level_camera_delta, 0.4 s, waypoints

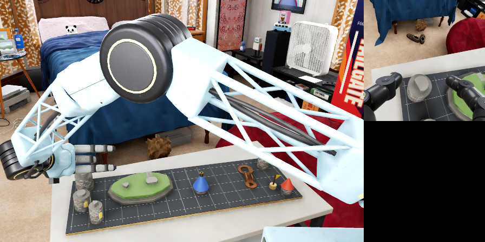R -334 573 822, 16 59 80, 98 -18 -6, 74, tips 0 -50 176, 30 124 157, 0 48 178, -30 124 157. Camera 706, 1 45 89, 100 -2 0

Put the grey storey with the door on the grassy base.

R505574515501499500501t500500500i500501501m500500501r500501501
